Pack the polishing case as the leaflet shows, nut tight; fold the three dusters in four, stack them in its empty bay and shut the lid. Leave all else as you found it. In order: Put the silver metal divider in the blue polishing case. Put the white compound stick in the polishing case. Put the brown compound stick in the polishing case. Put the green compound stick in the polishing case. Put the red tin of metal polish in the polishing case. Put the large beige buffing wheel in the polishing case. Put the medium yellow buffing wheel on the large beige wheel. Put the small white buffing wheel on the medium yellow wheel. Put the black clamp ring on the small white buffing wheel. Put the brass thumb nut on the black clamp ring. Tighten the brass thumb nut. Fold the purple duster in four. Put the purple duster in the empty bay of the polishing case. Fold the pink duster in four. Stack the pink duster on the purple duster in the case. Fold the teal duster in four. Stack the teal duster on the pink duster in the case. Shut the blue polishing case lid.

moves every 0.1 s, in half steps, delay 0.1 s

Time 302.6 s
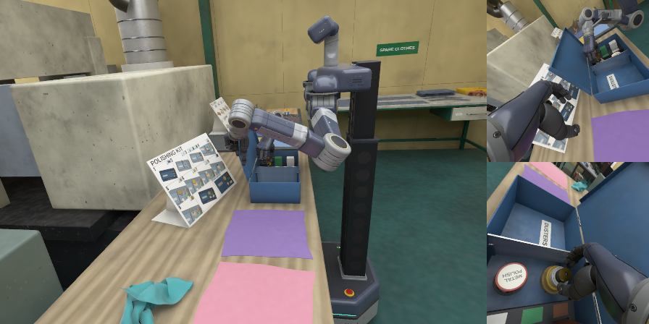C520 R521626584500600499448500415042t515519624i524576625m506575625r490540566l479539559e589623617 L490581488497598517518518403055t515488624i524418625m506418625r490460566l479460560e560571454

hold
hold
hold
hold
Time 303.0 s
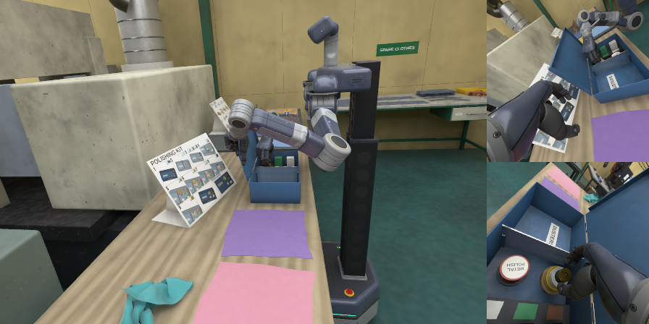C520 R521626584500600499458499409042t515519624i524576625m506575625r490540566l479539559e587623614 L490581488497598517518518403055t515488624i524418625m506418625r490460566l479460560e560571454

Rt500504500i500497500m500496500
Ri500496500
Rt500504500i500496500m500496500
Rt500504500i500496500m500496500
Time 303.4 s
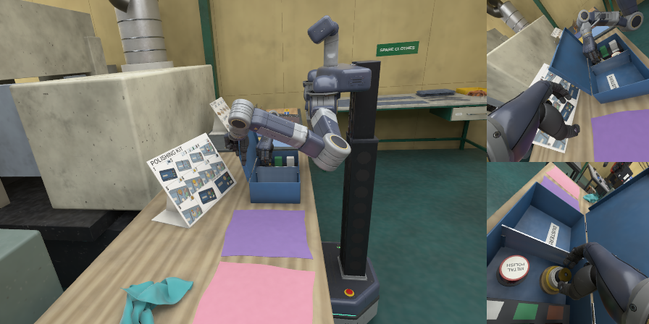C520 R520626584500600500458499409035t515522624i524573625m506572625r490540566l479539559e587623614 L490582488497598517518518403055t515488624i524418625m506418625r490460566l479460560e560571454

Ri500496500m500496500
Rt500504500i500496500m500496500
Rt500498500i500496500m500496500
Ri500496500m500496500
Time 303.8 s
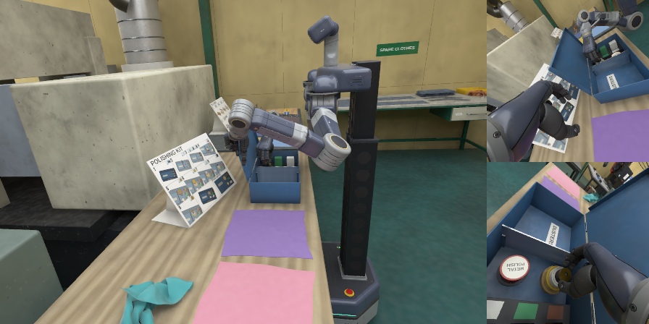C520 R521626584500600500458500409029t515524624i524568625m506567625r490540566l479539559e587623614 L490581488497598517518518403055t515488624i524418625m506418625r490460566l479460560e560571454

Ri500496500m500496500
Ri500496500m500496500
Ri500496500m500495500
Ri500496500m500501500
Rt500501500i499500500m500499500
Rt500506499i499499499m500497498r500500499
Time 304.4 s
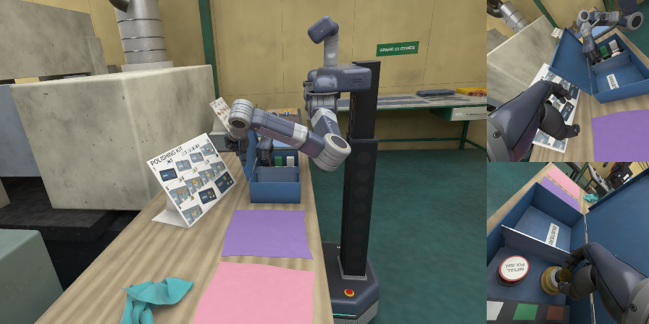C520 R520625584500600499458499409026t515522624i524562626m506563626r490540566l479539559e587623614 L490582488497598517518518403055t515488624i524418625m506418625r490460566l479460560e560571454

Rt500510498i499497498m500495498r500500497l500500498
Rt500507499i500497499m500496499
Rt500507499i500496499m500496499r500500497l501500497
Rt501508498m500495498r500500497
Rt501509498i499495499l501501498
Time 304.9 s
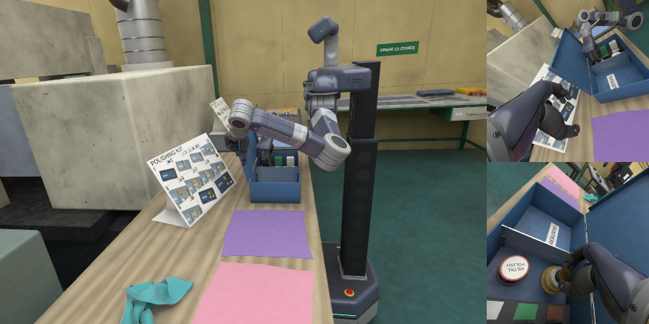C520 R521626584500600500458499409024t515524624i524562625m506563625r490540563l479539557e587623614 L490581488497598517518518403055t515488624i524418625m506418625r490460566l479460560e560571454

Rr500500497l500500498
Rl500500498
R502498502500502500500r500501497l500500498
R502500502500516500500
R502500502500530500500r500501498l500501498
R502500504500538500500
